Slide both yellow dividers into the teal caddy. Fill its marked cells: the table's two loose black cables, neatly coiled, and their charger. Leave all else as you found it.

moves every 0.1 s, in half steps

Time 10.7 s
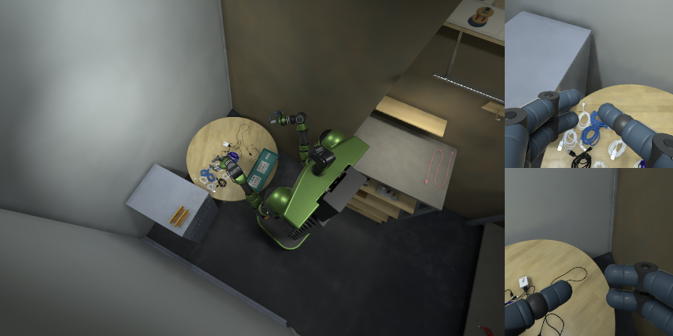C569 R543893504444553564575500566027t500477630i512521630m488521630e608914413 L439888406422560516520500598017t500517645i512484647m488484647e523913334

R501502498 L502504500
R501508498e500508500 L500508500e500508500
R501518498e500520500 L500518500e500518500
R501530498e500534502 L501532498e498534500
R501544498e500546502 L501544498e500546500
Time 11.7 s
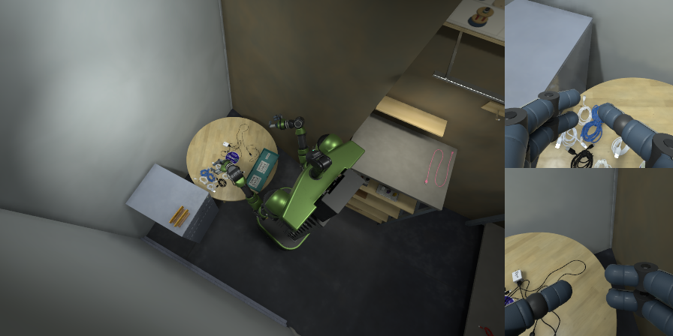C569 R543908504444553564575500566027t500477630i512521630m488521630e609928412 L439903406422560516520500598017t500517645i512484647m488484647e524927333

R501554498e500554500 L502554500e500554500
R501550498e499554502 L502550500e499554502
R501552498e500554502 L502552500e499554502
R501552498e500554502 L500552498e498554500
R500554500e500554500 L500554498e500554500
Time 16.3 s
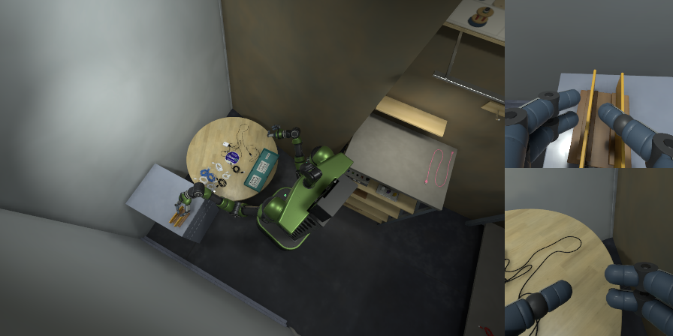C569 R543943504444553564575500566027t500477630i512521630m488521630e608964413 L384922329464561430413506549017t500517645i512484647m488484647e480944339

L490526482
L485540473
L485546471
L485546473
L489542478
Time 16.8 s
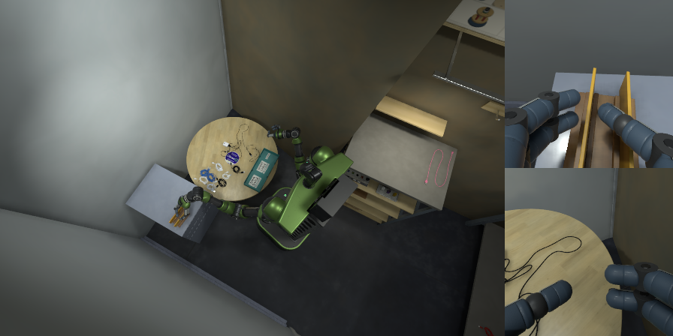C569 R543943504444553564575500566027t500477630i512521630m488521630e608964413 L381929325464561429413506549017t500517645i512484647m488484647e482946336

L492540485
L496536491
L499526494
hold
L501504498
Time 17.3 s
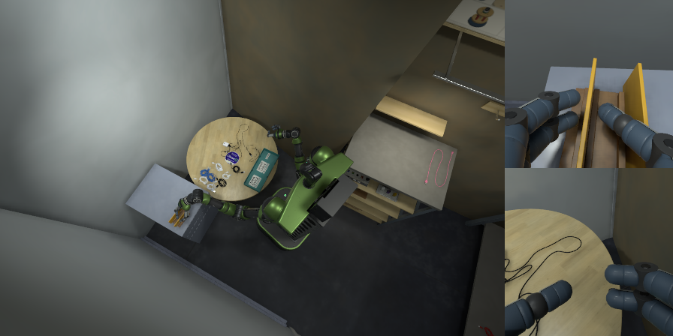C569 R543943504444553564575500566027t500477630i512521630m488521630e608964413 L380936323464561430413506550017t500517645i512484647m488484647e484948335

L502500500
Lt500495500i500505500m500505500
hold
Lt500495500i500505500m500505500
Lt500495500i500505500m500505500
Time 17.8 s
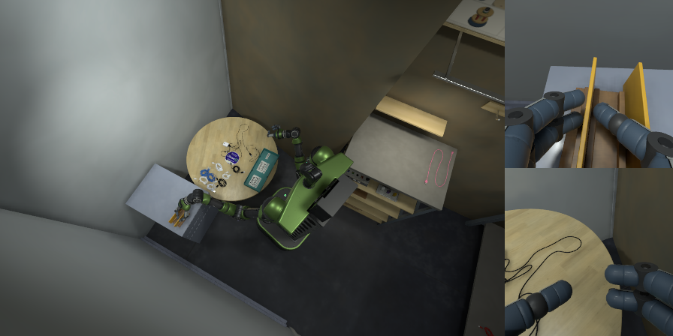C569 R543943504444553564575500566027t500477630i512521630m488521630e608964413 L380936323464561430413506550007t500512645i512488647m488488647e485949334

Lt500495500i500505500m500505500
Lt500495500i500505500m500505500
Lt500499500i500506500m500506500
Lt500495497i500504498m500505498
Lt500488494i500508496m500508496
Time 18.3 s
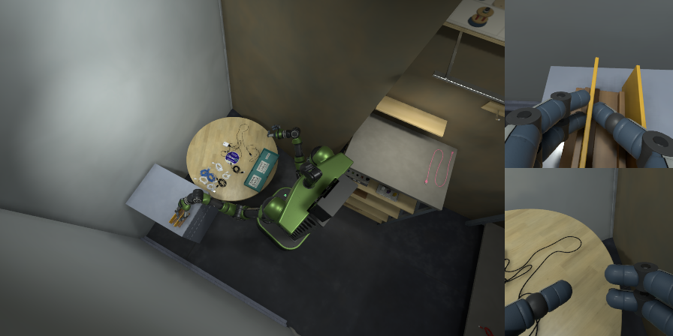C569 R543943504444553564575500566027t500477630i512521630m488521630e608964413 L380936323464561430413506550000t500510646i512493647m488492647e485949334

Lt500483491i500510494m500511494
Lm500511494
Li500512494m500512494
Lt500485493
Li500512495
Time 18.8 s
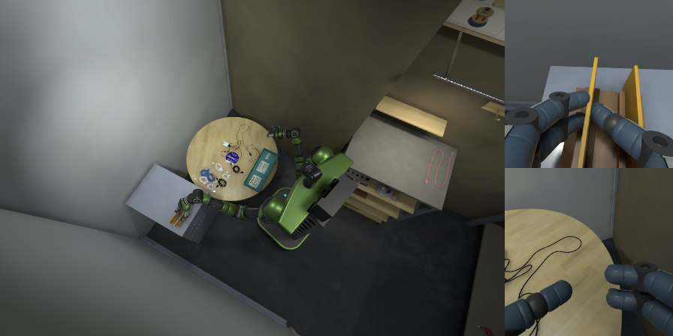C569 R543943504444553564575500566027t500477630i512521630m488521630e608964413 L380936323464561430413506550000t500508644i512492646m488492646e485949334

hold
hold
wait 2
L502496500
hold
hold
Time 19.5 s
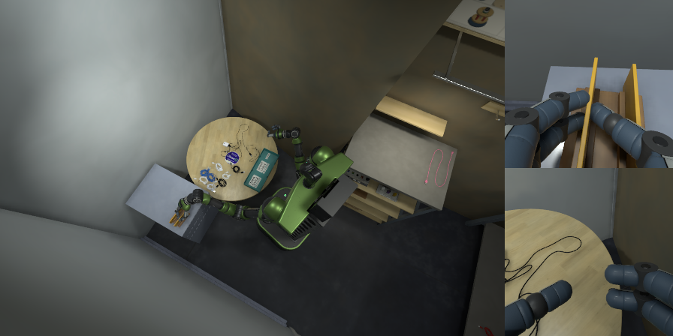C569 R543943504444553564575500566027t500477630i512521630m488521630e608964413 L380936323464561430413506550000t500508645i512492646m488492646e485949334

L502478500
L504458499
L508438506
L514430515
L528424532
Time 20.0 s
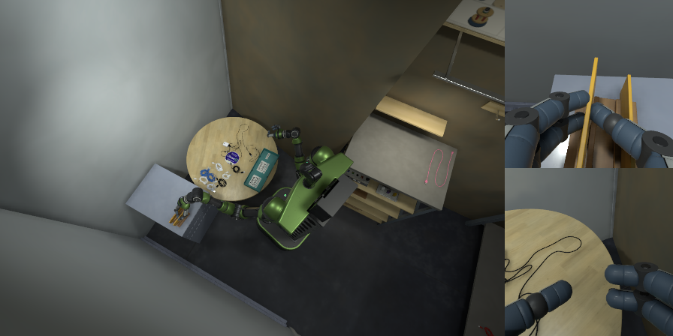C569 R543943504444553564575500566027t500477630i512521630m488521630e608964413 L380930323464561430413506550000t500508645i512492646m488492646e481946336

L544426547500502500500
L566442562500512498500
L586462570500522498500
L604482574501532498500
L613494578501534498500
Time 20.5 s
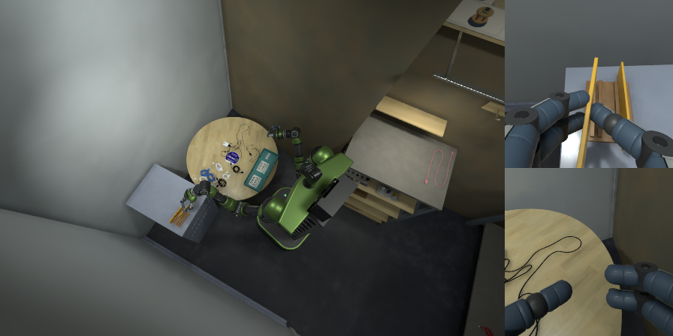C569 R543943504444553564575500566027t500477630i512521630m488521630e608964413 L394917336457561434419506558000t500508644i512492646m488492646e485947342

L617500579501536496500
L618504581501536496500
L617508579501536496500
L617512579501534496500
L617518577501534496500
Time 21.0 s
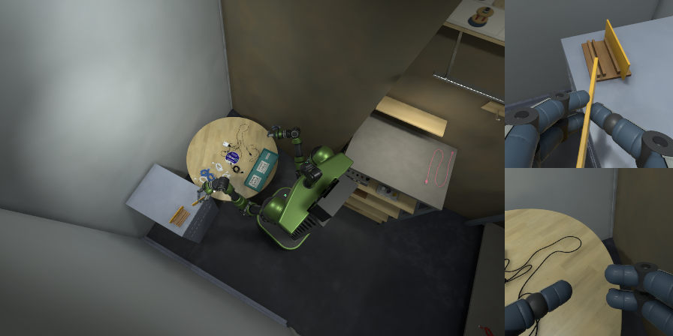C569 R543943504444553564575500566027t500477630i512521630m488521630e608964413 L416918352444563446435507576000t500508644i512492646m488492646e500955344

L615522578501534496500
L613528576501534496500
L613534576499534496500
L613540576501534498500
L613542576501534498500
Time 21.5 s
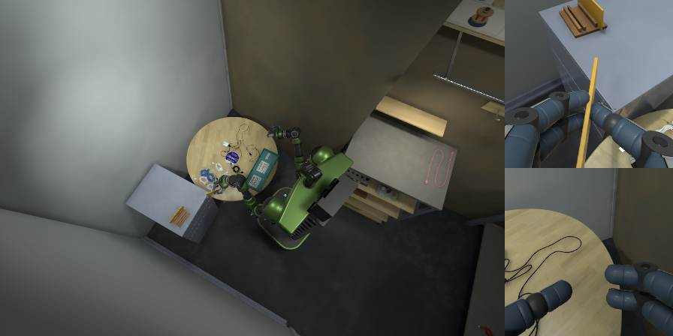C569 R543943504444553564575500566027t500477630i512521630m488521630e608964413 L441924370433564463458509591000t500508644i512492646m488492646e516961342

L611544577501534498500
L610546575501534496500t500486494i500513494
L611548577501534496500
L610546575501534496500
L610546575501534496500
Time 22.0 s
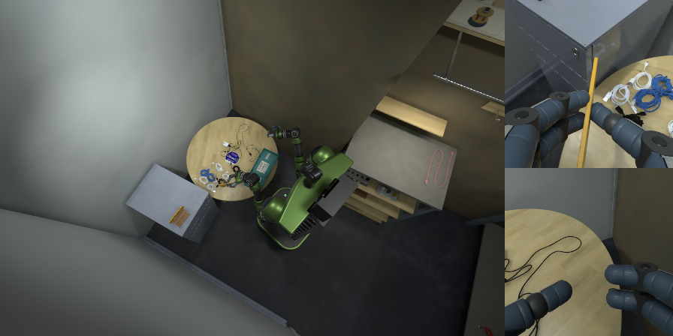C569 R543943504444553564575500566027t500477630i512521630m488521630e608964413 L464933387427565480482509598000t500508645i512492646m488492646e530964333

L610546575501534496500
L611548577501534496500
L611548577501534496500
L609548577501534498500
L610548575501534496500
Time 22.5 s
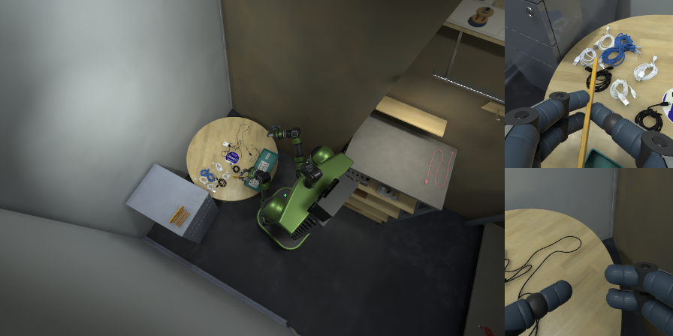C569 R543943504444553564575500566027t500477630i512521630m488521630e608964413 L487943403426567498506509599000t500508645i512492646m488492646e535965326

L610546575501536496500
L611546577501536496500
L611548577501536496500
L606550576503534495500
L596554566503530495500
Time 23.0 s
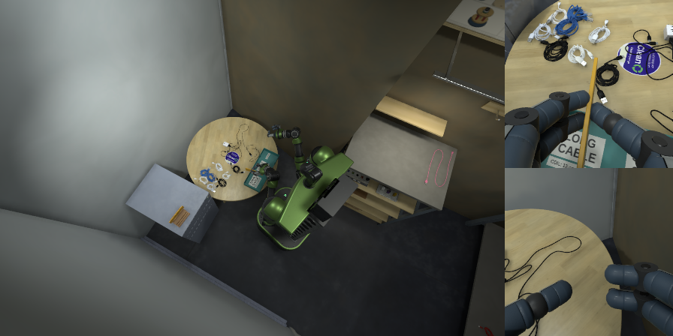C569 R543943504444553564575500566027t500477630i512521630m488521630e608964413 L510953419429568517530508595000t500508645i512492646m488492646e537965325

L576560554501526498500
L551568533
L526572516
L509554504501504498500
L502530500
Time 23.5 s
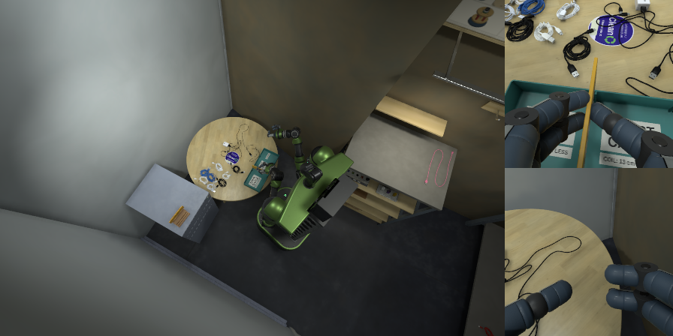C569 R543943504444553564575500566027t500477630i512521630m488521630e608964413 L520966427432569525541508591000t500508645i512492646m488492646e536965322

hold
hold
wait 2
L500500500
L500506498
L500510498
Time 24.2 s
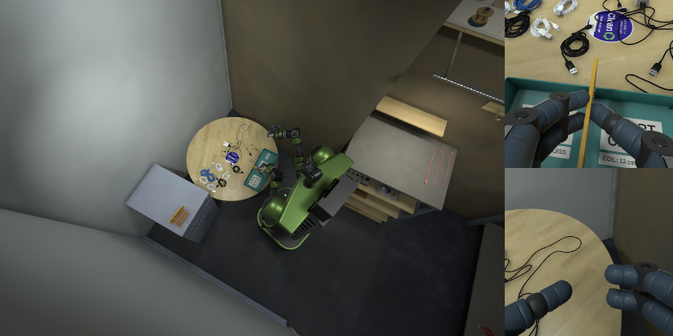C569 R543943504444553564575500566027t500477630i512521630m488521630e608964413 L520968427432569526541507591000t500508645i512492646m488492646e536965321

L501514496
L501512498
L501514498
L500514498
L499514496
